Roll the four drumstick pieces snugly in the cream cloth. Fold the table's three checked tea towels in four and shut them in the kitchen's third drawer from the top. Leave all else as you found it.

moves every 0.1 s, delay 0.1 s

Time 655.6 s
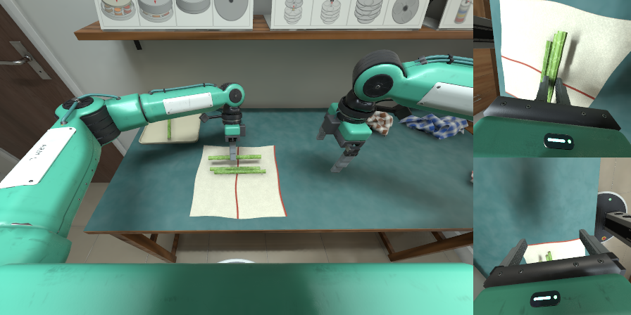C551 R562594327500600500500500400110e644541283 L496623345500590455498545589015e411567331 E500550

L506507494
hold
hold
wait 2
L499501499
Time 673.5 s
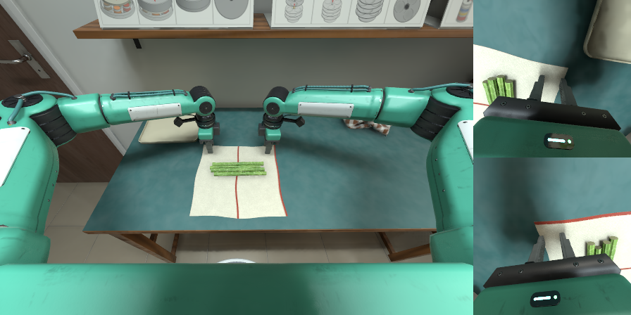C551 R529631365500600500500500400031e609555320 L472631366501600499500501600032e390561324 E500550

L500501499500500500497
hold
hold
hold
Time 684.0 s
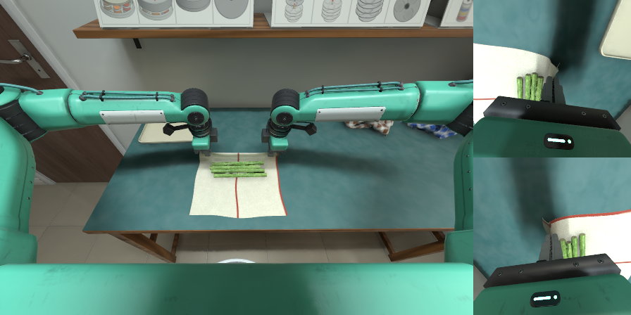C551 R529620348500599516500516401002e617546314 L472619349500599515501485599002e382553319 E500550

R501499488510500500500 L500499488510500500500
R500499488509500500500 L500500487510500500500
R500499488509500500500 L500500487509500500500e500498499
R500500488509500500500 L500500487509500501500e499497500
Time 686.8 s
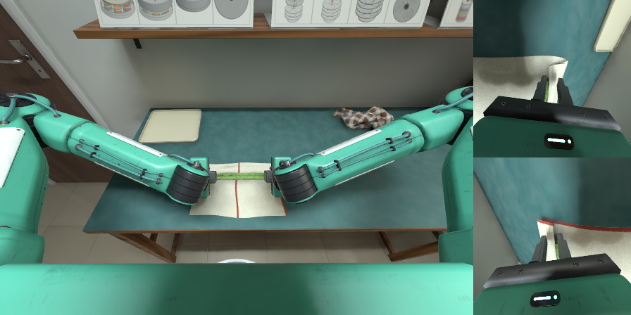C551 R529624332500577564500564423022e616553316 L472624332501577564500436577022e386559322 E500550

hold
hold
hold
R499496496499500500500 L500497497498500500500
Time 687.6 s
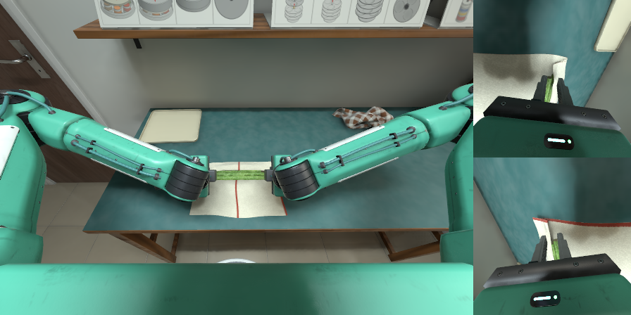C551 R529622330499581559500559419028e616551316 L473621329501581559501441581028e385556322 E500550

R493488500486500499506 L504489500486500500506
R492488501484500500500 L505488502484500500500
R491488501484500500506 L505488501484500500506
R492488501484500500500 L505487501484500500500
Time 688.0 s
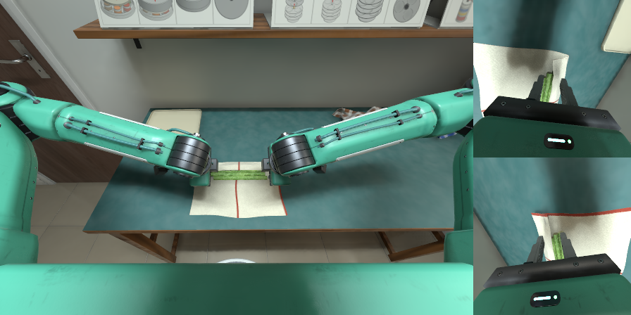C551 R526617330500592540500540408040e616545315 L474617330500592540501460592040e384552320 E500550

R492488500484500500500e495489501 L505488501484500499500
R494492500490500500500 L503492500490500499500
hold
hold
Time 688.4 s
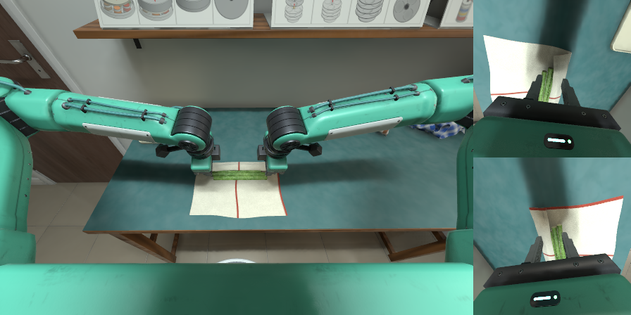C551 R523614331500597526500526403040e614542315 L476614330501597525500475597040e383550320 E500550

hold
hold
R502500502499507501500 L499501502498493499503
R504501504497514503503 L497501504497486498504
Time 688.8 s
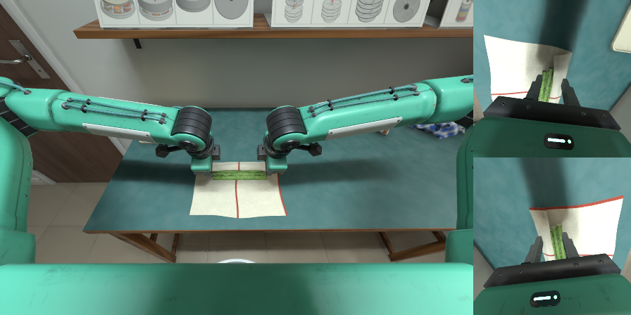C551 R524614331500597525497525403040e615542315 L476614331500597525497475597043e383550320 E500550

R504501506497517503500 L497501506497483497500e500502500
R504501506497517503503 L497501505497483497500e497501499
R504501506497517503500 L496501505497483497500
R505501505497517503500 L496501505497483497505
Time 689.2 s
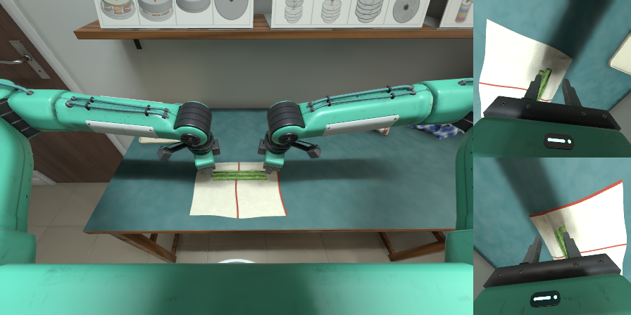C551 R525615334502598520472520406045e616544315 L474615333499598520472480594044e383551320 E500550

R504500506497516503500 L497500505497484497500
R504501506497516503503 L497501505497484497500
R504501506497517503500 L496501505497483497500
R504501506497517503500 L496501505497483497504
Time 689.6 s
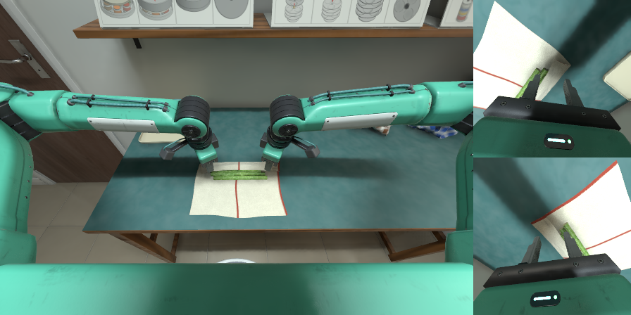C551 R527615337502599515449514415048e617546314 L473615336498599515449486585049e382553319 E500550

R504501506497517503500e501501499 L496501505497484497500
R504501506497516503504 L497501505497484497500
R504500506497516503500 L497501505497483497500
R504501505497516503500 L497501505497483497503
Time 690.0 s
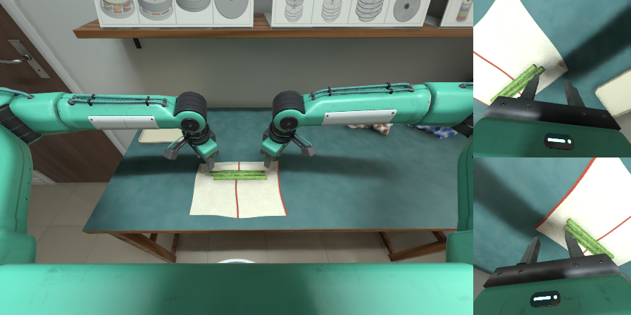C551 R529616340500600510427507432052e618547313 L471616339500600510427493568056e380555318 E500550

R503503505497516502500 L497503505498484497500
R502505505498516501500 L498505505498484498500e500501500
R502506505498516501500 L498506505498485499500e501503501
R502506504499516501500 L498506505498485499500e501504501
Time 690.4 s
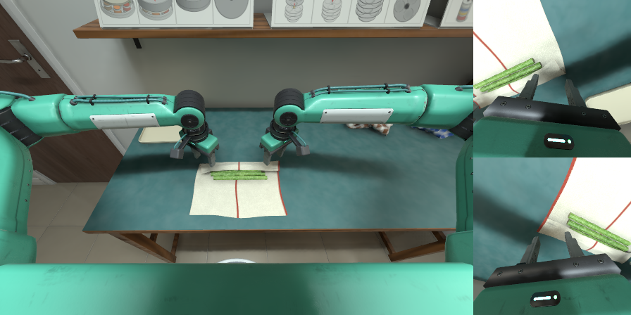C551 R530618342500600507414504448052e619549313 L471618341500600507415497552056e380556318 E500550

R502506504498516501500 L498506505498484499500
R501506504498515501500 L498506504498484499500
R502506505498515501500 L499506504498484499500
R502506505499516501500 L499506505498485499503
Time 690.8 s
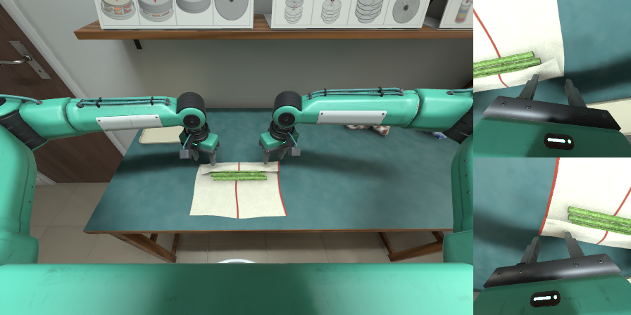C551 R531622344500600504405501469052e618552314 L470622343500600504405499531056e380559318 E500550

R502506504499516501500 L499506505498485499500
R502506504498516501503 L499506505499484499500
R502506504498515501500 L499505505499484499500
R502505504498514501500 L498505505498486499500
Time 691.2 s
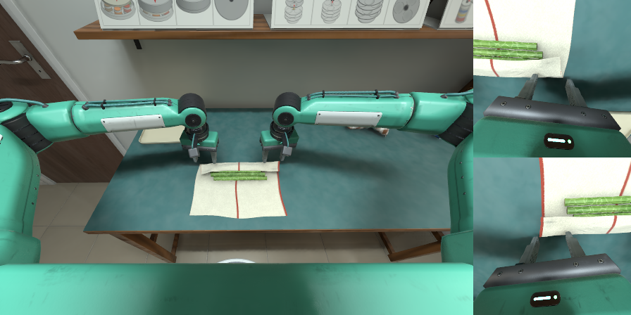C551 R532625346499600501400499492055e618554314 L469625345501600501400501508059e380561318 E500550

R501503503499509501500 L499503502499491499500
L500501500
L500499499
hold
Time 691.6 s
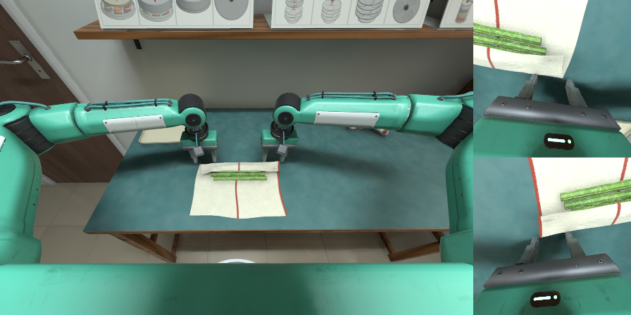C551 R532626347498600500400498500055e619555314 L469626346501600500400501500059e380563318 E500550

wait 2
R500503499 L500503499
R500507499 L500507499
R500509499e497502502 L500509499
R500508499500500500497 L500508499
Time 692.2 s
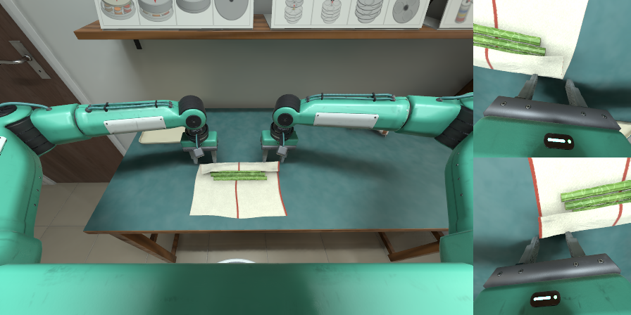C551 R532628347499600500400499500055e618556314 L469628346501600501400501500059e380564318 E500550

R500505499 L499507499
R500503499 L499508498e501500501
R500502500 L499509498e503500502
R500502500 L499509497e504505502
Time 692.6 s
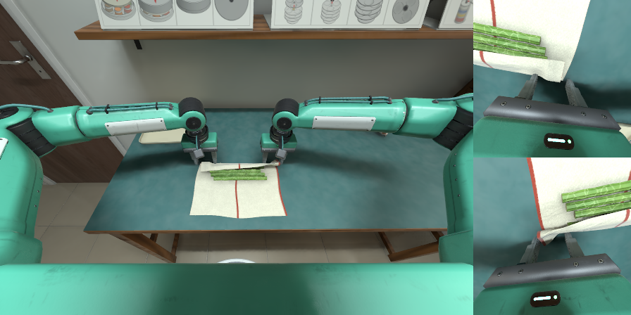C551 R532630347498600500400498500052e618556314 L469628347503600501400503500059e379563318 E500550

R500502500 L499510497e503505502
R499502499500500500503 L499511497
hold
hold
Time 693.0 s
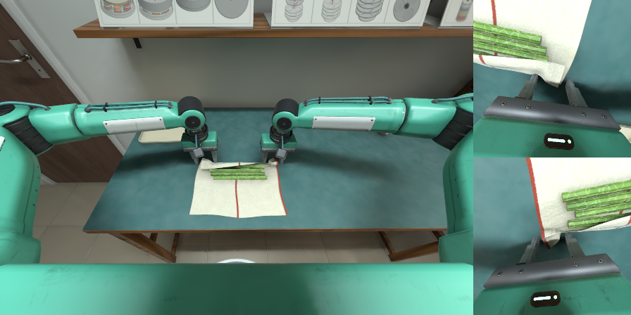C551 R532630347498600500400498500055e618556314 L469629347503600501400503500059e380563318 E500550

hold
hold
hold
hold
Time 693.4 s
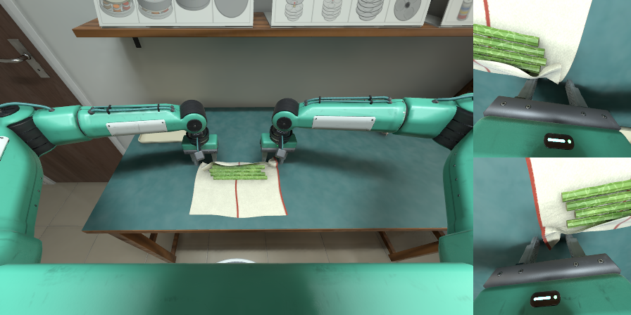C551 R532630347498600500400498500055e618556314 L469630346501600501400501500059e380563318 E500550

R500500500 L500499500
R500500502 L500499502
R500500503 L500500502
R500500503 L500500503
R500500504 L500500504
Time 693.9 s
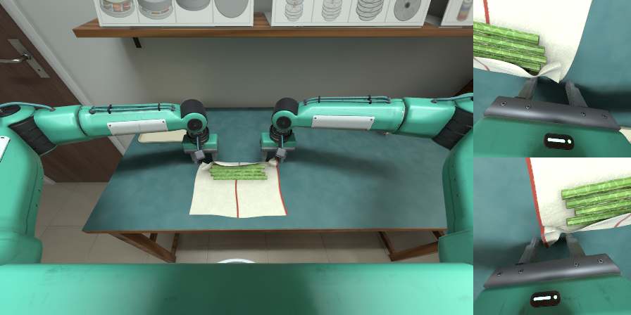C551 R532630348498600500400498500055e618556315 L469630348501600500400501500059e381563319 E500550

R500500506 L500500506
R500499507 L499499507
R500500507 L499499508
R500500507 L500499508
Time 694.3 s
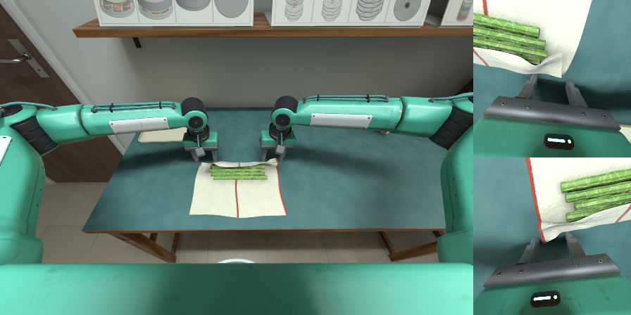C551 R532630351498600500400498500055e617557315 L469630351501600500400501500059e381563319 E500550

R501499507e495497503 L500499507
R501500507 L499500507
R500500507 L499500507
R500499507 L500499507
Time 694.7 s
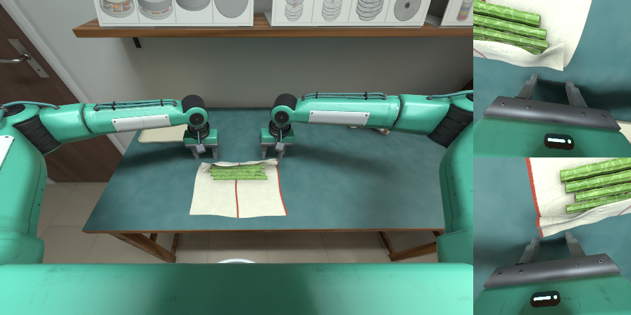C551 R532630354499600500400499500055e616556316 L469630354501600500400501500059e382564320 E500550

R500499508 L500500508
R500499507 L500500508
R500499506 L499499507
L500499504
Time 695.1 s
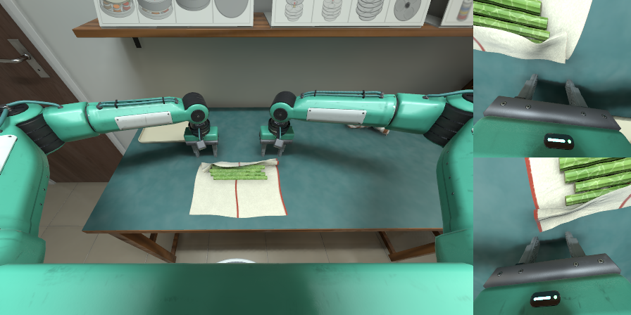C551 R532630358498600500400498500055e615556316 L469630357501600500400501500059e383564320 E500550

hold
R500499499
hold
R500499499
R499496497 L500496496
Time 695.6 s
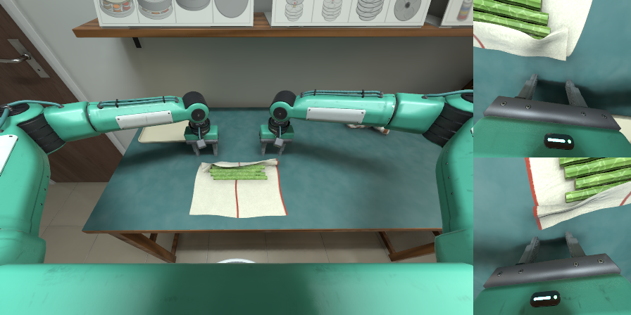C551 R532630358498600500400498500055e615556316 L469630358501600500400501500059e383564320 E500550

R499493494500500499500 L500492493500500501497
R499491492 L500490491
R499492491500500499500 L501490491
R500496489 L502494487
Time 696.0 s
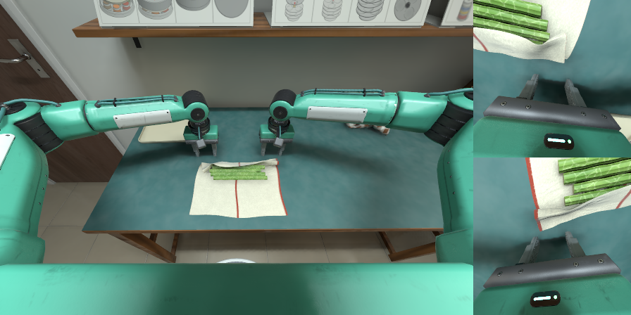C551 R532628356499600500400499500055e615554316 L469627355501600501400501500056e383562320 E500550

R499499486 L502498483
R499500485 L502500481
R499501485 L502500482500500500497e499499499
R500502491 L502502488e500500500
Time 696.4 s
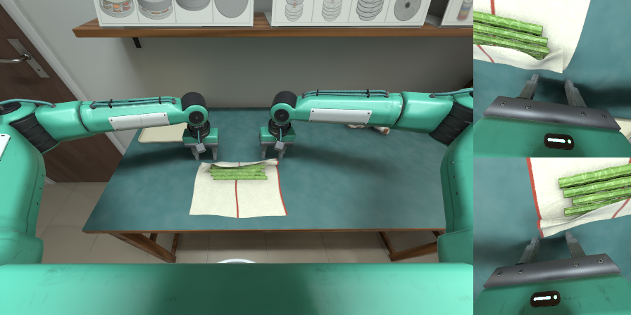C551 R532628351500600500400500500055e617554315 L470627349501600501400501500056e381562319 E500550

R501503496 L501504495e502501501
R501504499 L500506499
R500503500 L500504500
R500503499 L500504499
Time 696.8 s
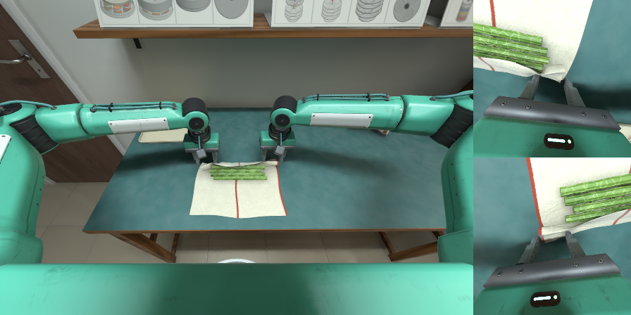C551 R532630349500600500400500500055e617556315 L470629347501600501400501500053e381563319 E500550

R500502499 L500503499
R500502499 L500503499
R500502499 L500502499
hold
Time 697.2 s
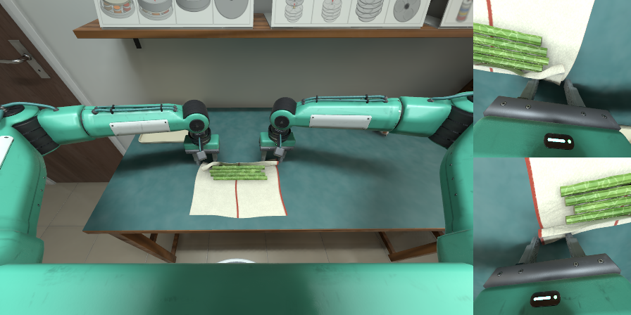C551 R532631349500600500400500500055e617556315 L470631347501600501400501500053e382564319 E500550

L499501499
hold
L500501499
R500501500
R500501501 L500501501
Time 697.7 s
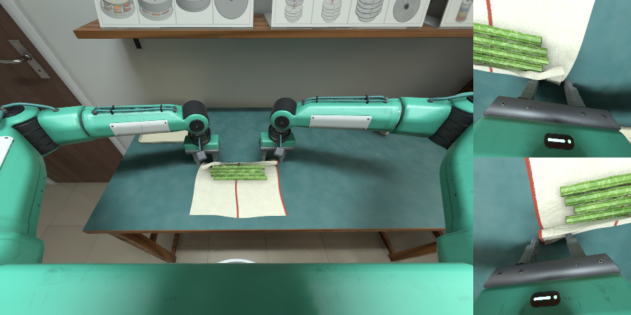C551 R532631349499600500400499500055e617556315 L470631347501600501400501500053e381564319 E500550

R500501503 L499501504
R500501505 L499501506
R500501505 L499501506
R500501505 L499500506
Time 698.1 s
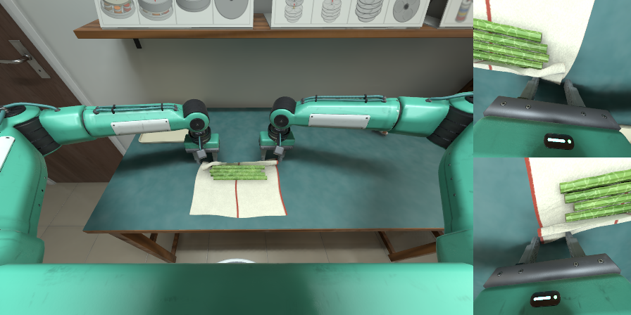C551 R532631351499600499400499500055e616557316 L470631349501600500400501501053e382564320 E500550

R500501505 L499500506
R500501505 L500500505
R501501505 L500500505
R501501505 L500500506
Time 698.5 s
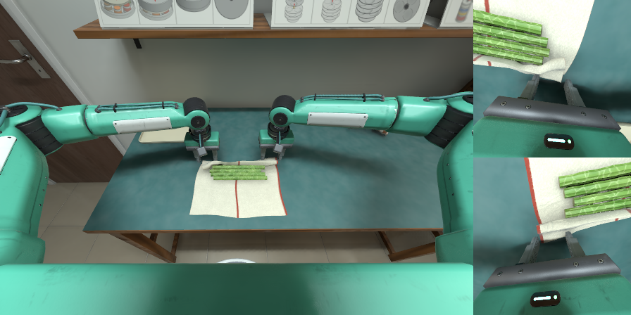C551 R532631353499600499400499500055e616557316 L470631351501600500400501501053e383564320 E500550

R500501505 L499500505
L500500503
hold
hold
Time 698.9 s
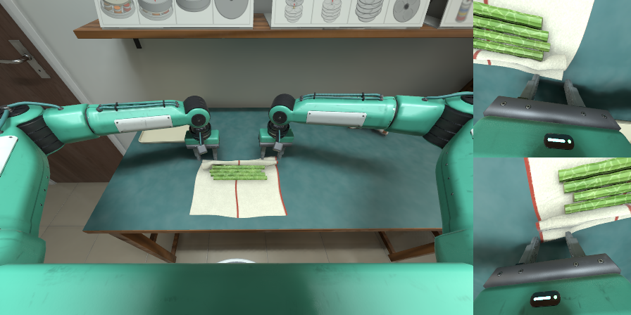C551 R532631354499600499400499500055e615557317 L470631353501600500400501501053e383564320 E500550

hold
R500500500 L500499499
R500498500 L500497499
R500497499 L500496498
R500496498 L500495497
R500496497 L500496495
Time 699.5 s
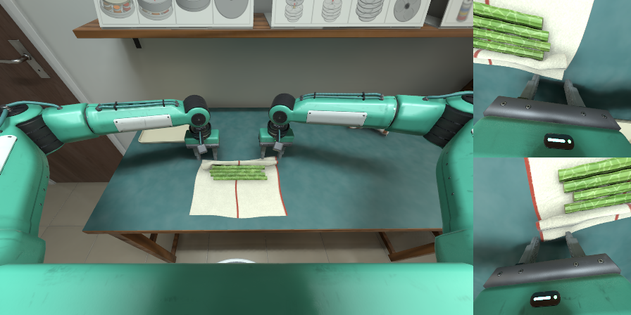C551 R532630354500600499400500500055e615556316 L470630352501600500400501501053e383564320 E500550

R500498496 L500498494
R500500495 L500500493
R500500494 L501501493
R500501496 L501501495
